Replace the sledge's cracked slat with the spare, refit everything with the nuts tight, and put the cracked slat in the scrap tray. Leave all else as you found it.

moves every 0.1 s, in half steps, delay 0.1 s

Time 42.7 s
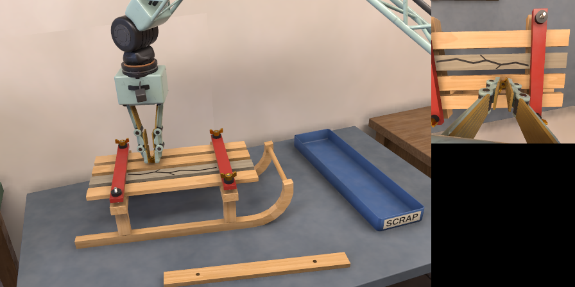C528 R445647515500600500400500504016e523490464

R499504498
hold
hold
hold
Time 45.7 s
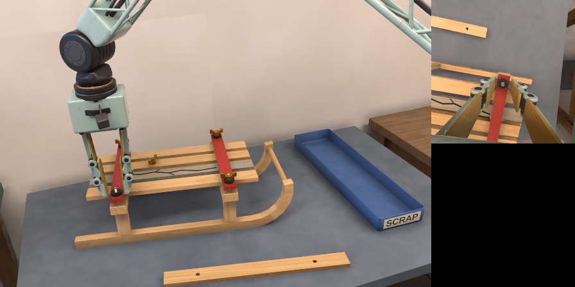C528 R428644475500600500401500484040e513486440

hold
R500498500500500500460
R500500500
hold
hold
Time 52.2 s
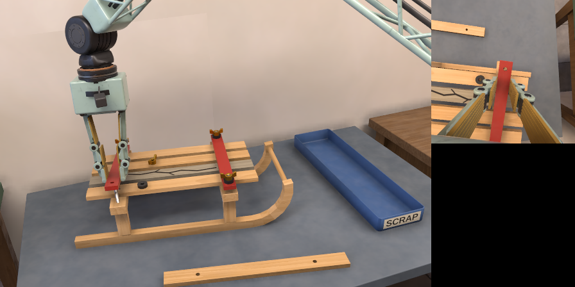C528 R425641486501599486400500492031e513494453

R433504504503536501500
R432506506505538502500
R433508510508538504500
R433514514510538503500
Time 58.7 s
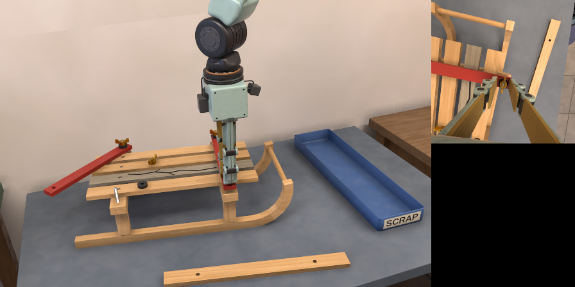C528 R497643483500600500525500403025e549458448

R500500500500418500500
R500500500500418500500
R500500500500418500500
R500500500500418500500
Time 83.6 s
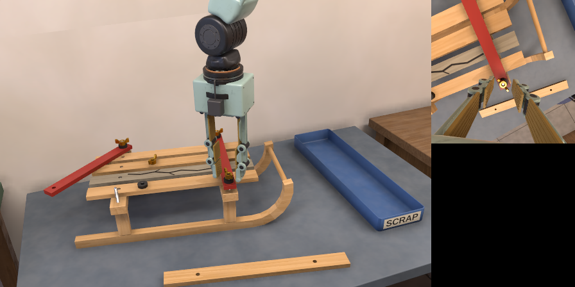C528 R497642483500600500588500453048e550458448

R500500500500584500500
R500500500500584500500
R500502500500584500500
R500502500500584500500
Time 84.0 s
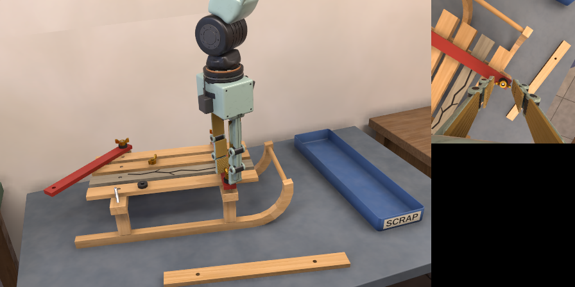C528 R497642483500600500545500411048e550458448

R500500500502584499500
R500500500502584499500
R500500500500580500468
R500500500500554500500
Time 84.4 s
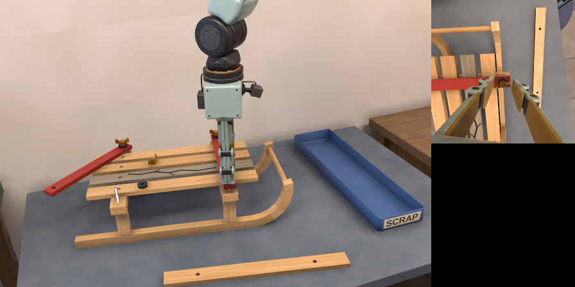C528 R497642483500600500485500401048e550458448

R500500500500520500500
R500500500500472500500
R500500500500434500500
R500500500500416500500
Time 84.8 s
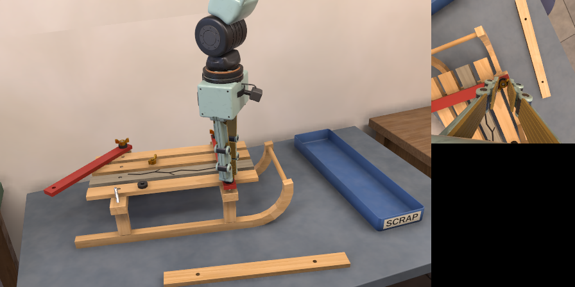C528 R497642483500600500469500405017e550458448

R500500500500412500497
R500500500500414500500
R500500500500414500496
R500498500500414500508
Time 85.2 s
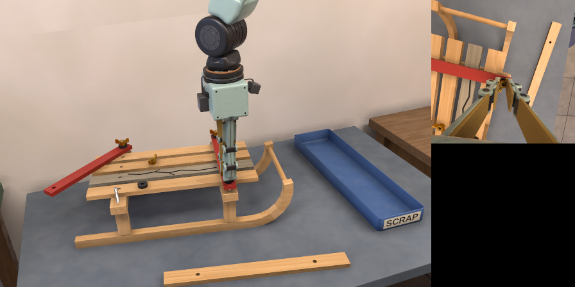C528 R497642483500600500530500405016e550458448

R500498500500414500500
R500498500500416500500
R500498500499414498500
R500498500499414498500
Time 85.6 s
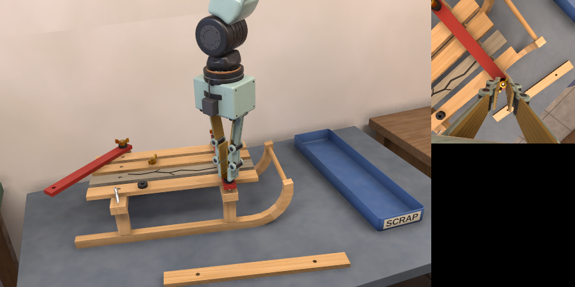C528 R497642483500600500580500440016e550458448

R500498500500414500500
R500498500501416502500
R500498500500416500500
R500500500499414498500
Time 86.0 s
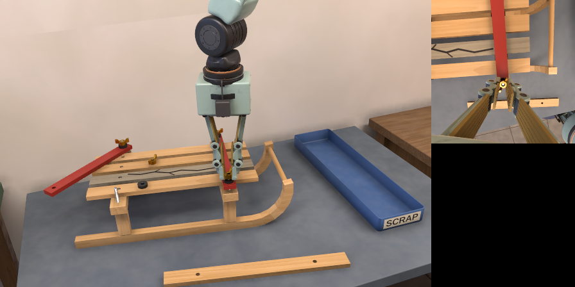C528 R497642483500600500600500498017e550458448

R500500500499414498500
R500500500500414500500
R500498500501414502500
R500498500498414501500
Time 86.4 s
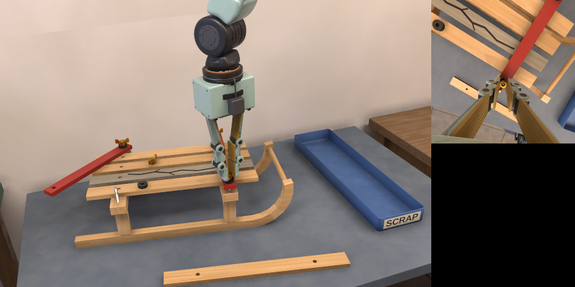C528 R497642483501600500582499557017e549458448

R500498500498416501500
R498500501500416500500
R500500500502414499500
R500500500500414500500
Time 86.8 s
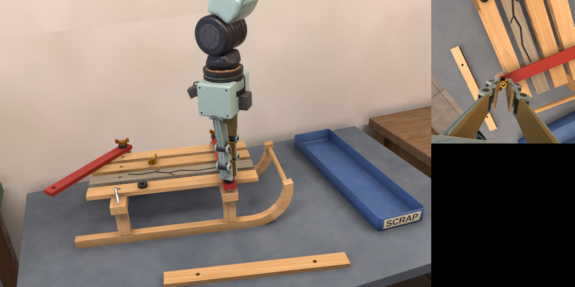C528 R497642483500600499534501594017e550458448

R500498500500414500500
R500498500499414503500
R500498500500414500500
R500498500500416500500
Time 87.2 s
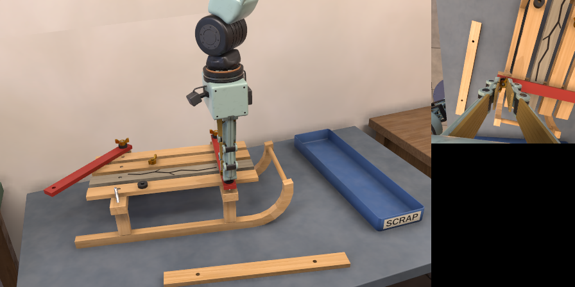C528 R497642483500600500472500596017e550458448

R500498500500414500500
R500498500500414500500
R500500500500414500500
R500500500500416500500
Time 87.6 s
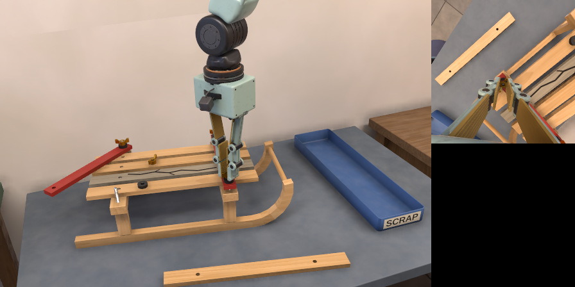C528 R497642483500600500421500561017e550458448

R500498500500416500500
R500498500500416500500
R500498500500414500500
R500498500498414501500
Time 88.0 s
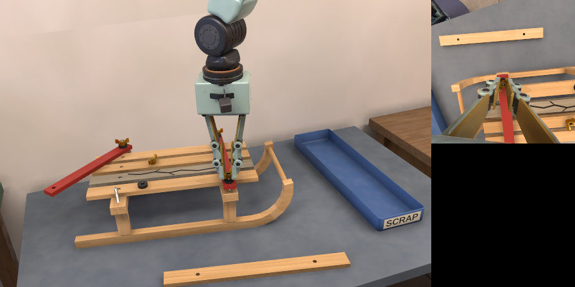C528 R497642483501600500400501504017e550458448

R500498500500414500500
R500498500500414500500
R500498500500420500500
R500500500500450500500
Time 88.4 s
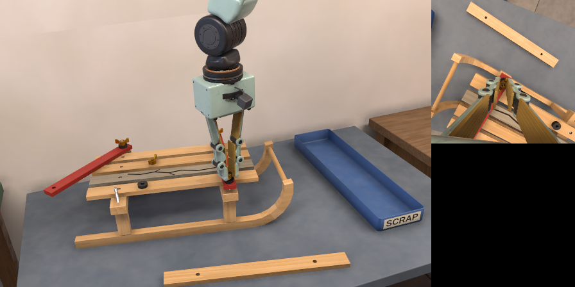C528 R497642483501600500417501445017e550458448

hold
hold
R500500500498500501500
hold
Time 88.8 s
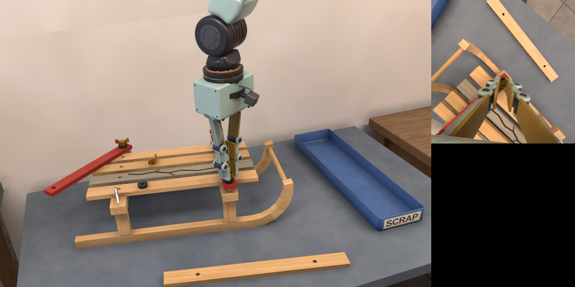C528 R497642483500600500431501428017e550458447

R500500500500500500500
hold
hold
R500500500500504500531
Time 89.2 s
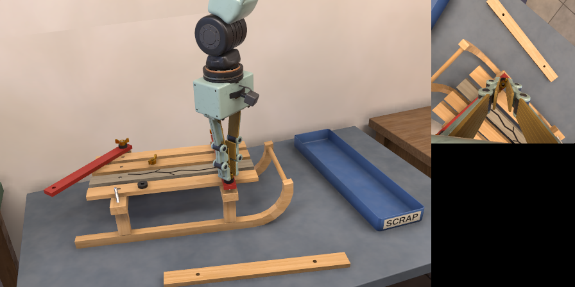C528 R497642483500600500431500428017e550458448

R500500500500512500500
R500500500500538500500
R500500500500566500500
R500500500500580500500
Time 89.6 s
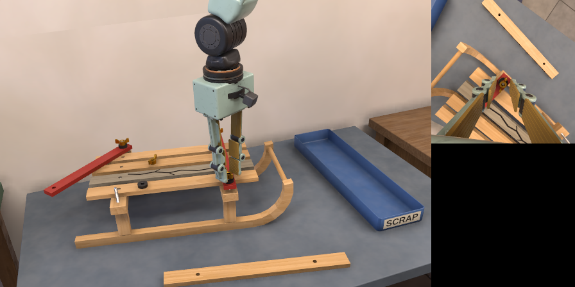C528 R497642483500600500423500437043e550458448

R500500500500584500500
R500500500500584500500
R500500500500582500500
R500500500500582500500
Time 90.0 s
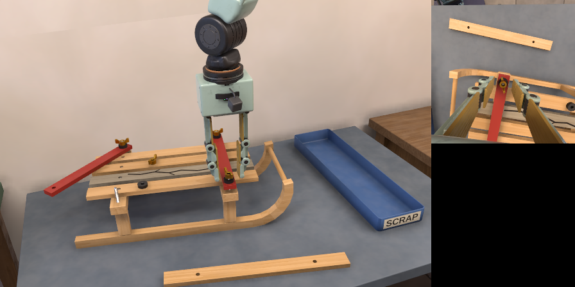C528 R497642483500600500400500491048e550458448

R500500500500582500500
R500500500500582500500
R500500500500582500500
R500500500500582500500
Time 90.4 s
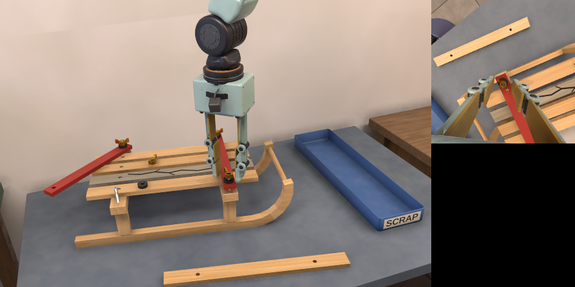C528 R497642483500600500413500549048e550458448

R500498500500582500500
R500500500500582500500
R500500500499584498500
R500500500499582498500
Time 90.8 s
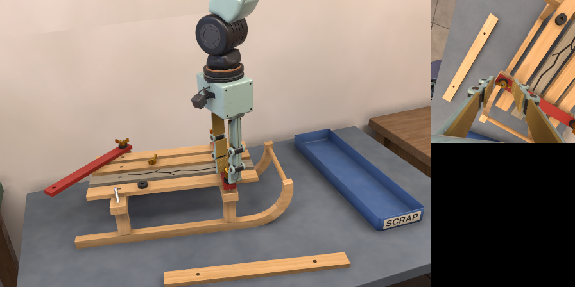C528 R497642483500600500456500590048e550458448

R500500500502582499500
R500500500502582499500
R500500500500578500468
R500500500500552500500
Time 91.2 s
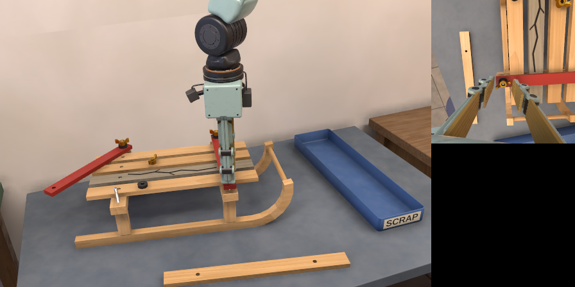C528 R497642483500600500515500599048e550458447

R500500500500526500500
hold
R500500500500496500500
R500500500500466500497
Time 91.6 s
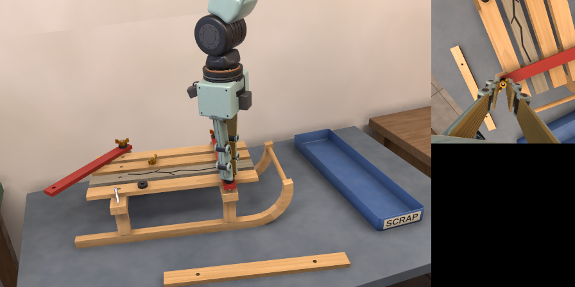C528 R497642483501600500540500592017e550458448

R500500500500436500500
R500500500500422500500
R500500500500420500496
R500500500500420500508
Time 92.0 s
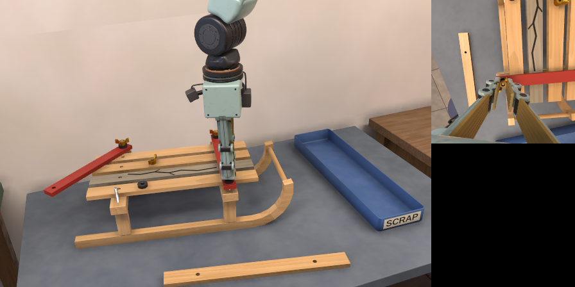C528 R497642483501600500503500600016e550458448

R500500500498420501500
R500500500498420501500
R500500500500420500500
R500500500502420499500
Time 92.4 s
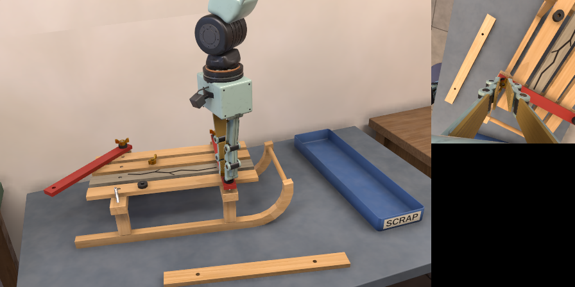C528 R497642483500600499448501585017e550458448

R500498500500424500500
R500492500500452500500
R500488500
R500490500500498500500
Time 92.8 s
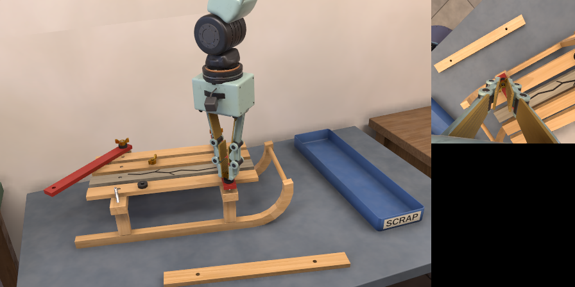C528 R497641483501600500413501550017e550458447

hold
hold
hold
R493488509500512500490
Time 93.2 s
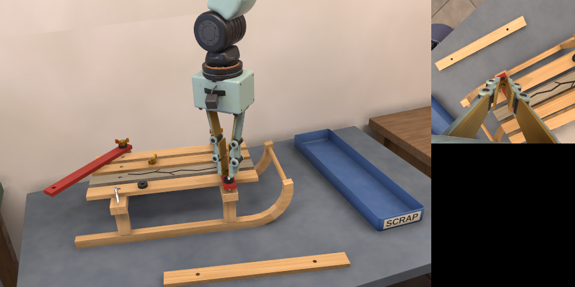C528 R497640483501600500413501549017e551457447

R481480524500528500500
R463480550500550500500
R444490574500568500500
R434496587500580500500
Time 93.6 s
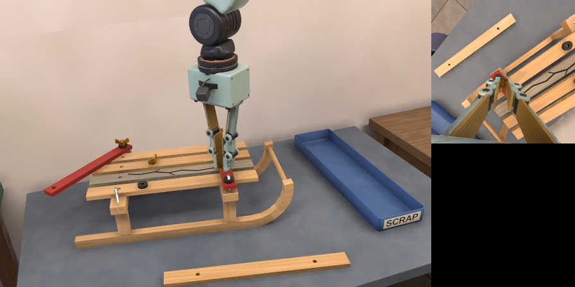C528 R493637488501600500424501565016e551457448

R431502590503582501500
R434508587505580502500
R438516581505576502500
R450526566505566502500
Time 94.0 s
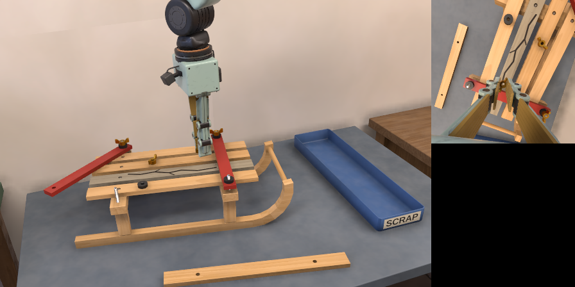C528 R480637506502600498472502596016e544467459

R461534551505556502500
R476542533505544502500
R487542518503536503500
R495534508503520503500
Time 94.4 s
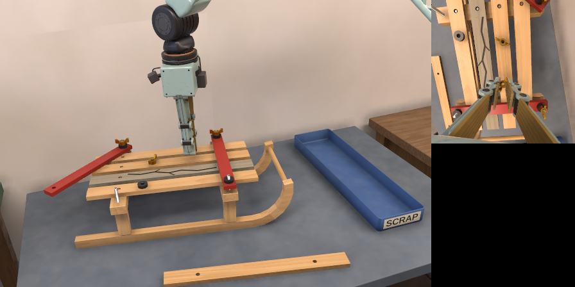C528 R471643517502600499514501599016e537477466

R499522503503508503532
R500510500501500502500
hold
R500502500
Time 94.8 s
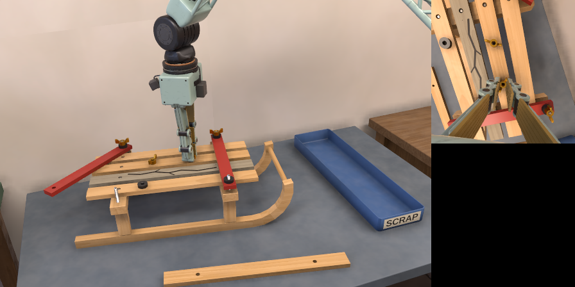C528 R471648518500600500524500597017e536479468

hold
hold
hold
hold
R500480500500500500492
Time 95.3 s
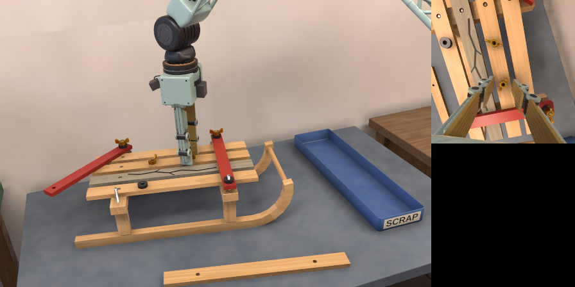C528 R471648518500600500523500597048e536479468

R501460497500502500500
R507452491500512500500
R513464482500524500500
R526474467500538500500
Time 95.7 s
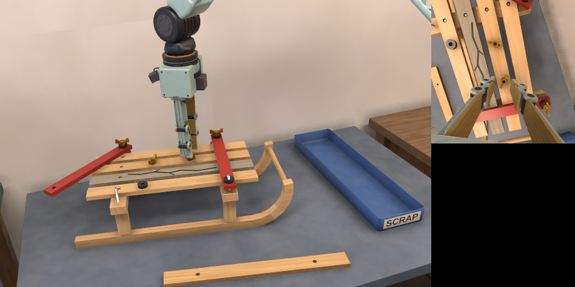C528 R471642518500600500527500596040e538475465

R539480449500550500500
R548486435500560500500
R557494423499566498500
R561498417499570496500
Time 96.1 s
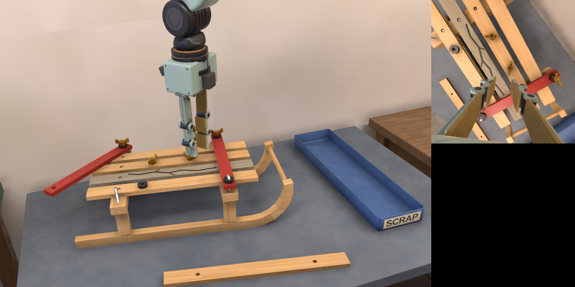C528 R478637508499600501558500582040e544467459

R561500417497572499500
R557502425497568499500
R553502431497560497500
R540500447497546497500
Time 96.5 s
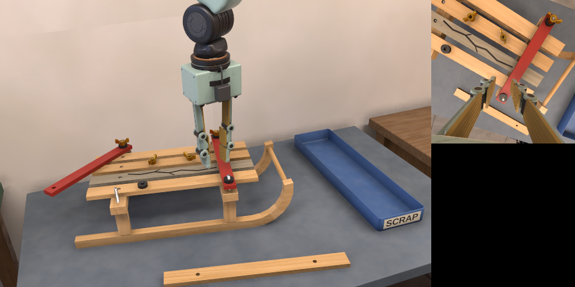C528 R491638491499600502590501543040e550458450

R527502464497534497500
R515500482497518497500
hold
R500500500
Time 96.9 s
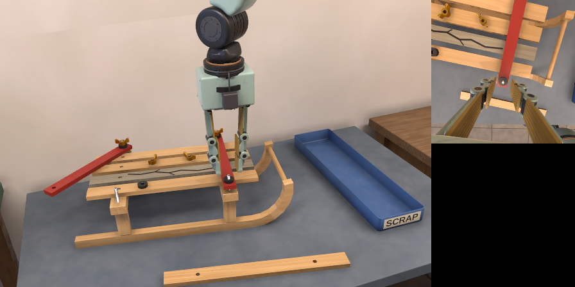C528 R497638483500600501598500518040e553455445

hold
R500504500
R500520500498500501500
R499536503
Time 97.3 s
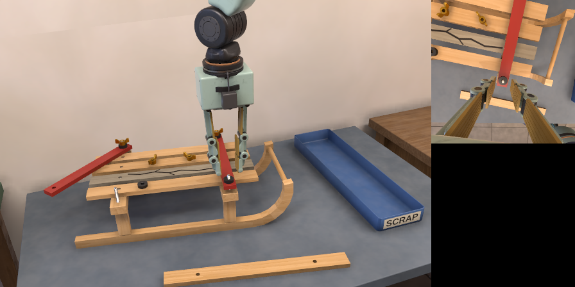C528 R497638483500600500598500518040e552456446

R499538503
R500528500
R502514499
hold
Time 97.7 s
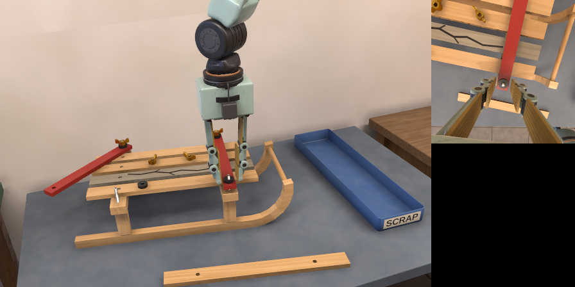C528 R497645483500600499598500518040e548459449

hold
R498500501500500500460
hold
R500500500
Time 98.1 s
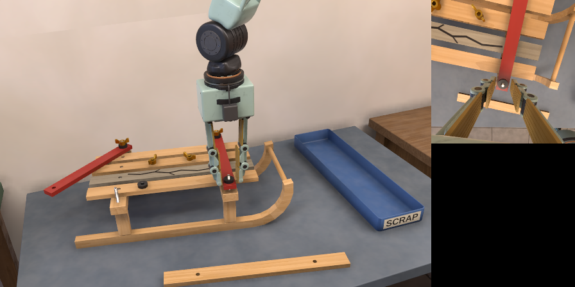C528 R497645483500600500598500518040e548460449

hold
hold
hold
hold
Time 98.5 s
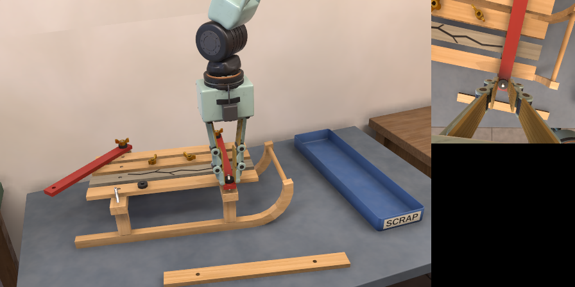C528 R497645483500600500598500518025e548460449

hold
R500482500
R498466501
R489458506
R475468514
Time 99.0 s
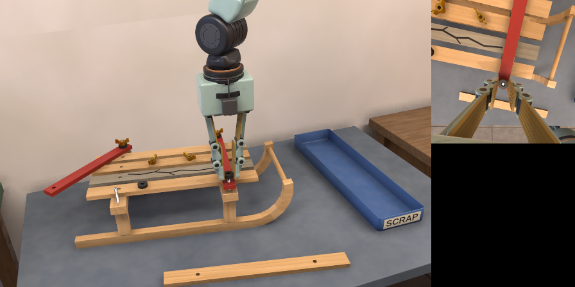C528 R497640483500600500598500518025e550458448

R450480525
R433496532
R435518531
R450536525
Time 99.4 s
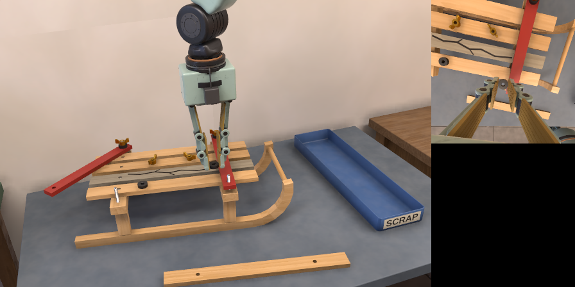C528 R486637489501600499598499518025e548459448

R469546514
R485552506
R496540501
R500524500501500502515
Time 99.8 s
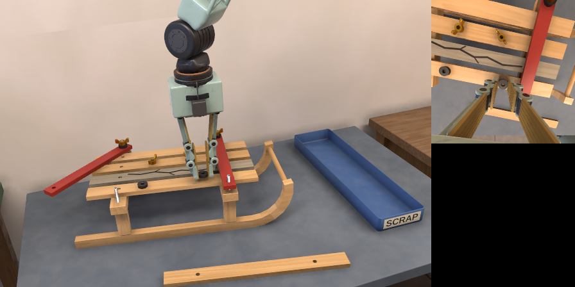C528 R481647491501600499598499518025e540467453

hold
hold
R500502500
hold
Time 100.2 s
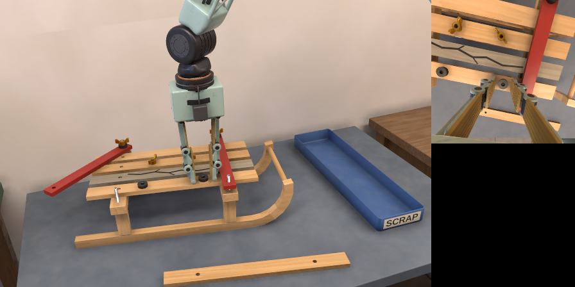C528 R481648491500600499598500518040e539468454

hold
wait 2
R500482500500500500508
R503460501
R513450501500502500500
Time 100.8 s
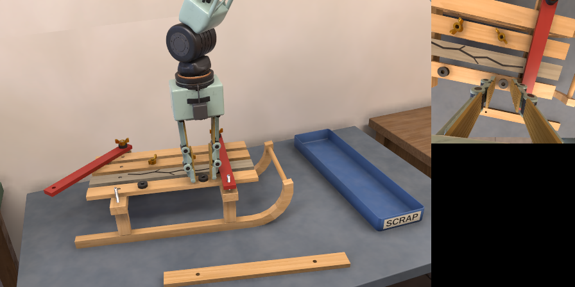C528 R481646491500600499598500518040e539468453

R529458502500506500500
R549472505500508500500
R562480507500508500500
R560490507
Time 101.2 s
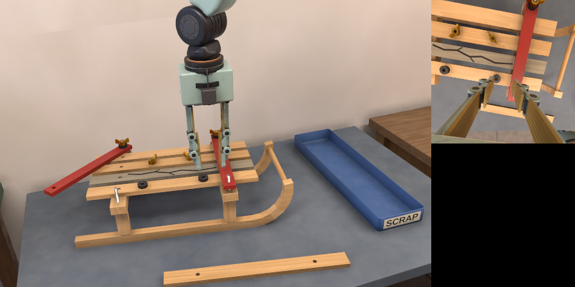C528 R488638492499600500599501514048e547461451

R544496505501504497500
R525500504
R509502501
R500500500499500498500
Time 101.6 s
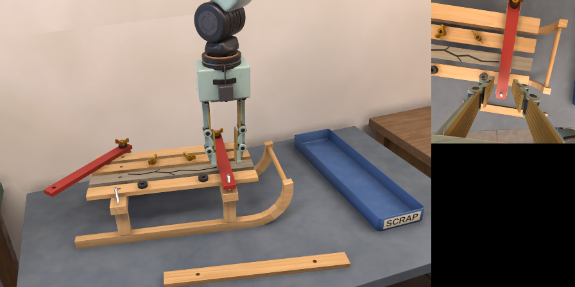C528 R496637493499600500599501512048e553457451

hold
hold
R498518501
R500536500
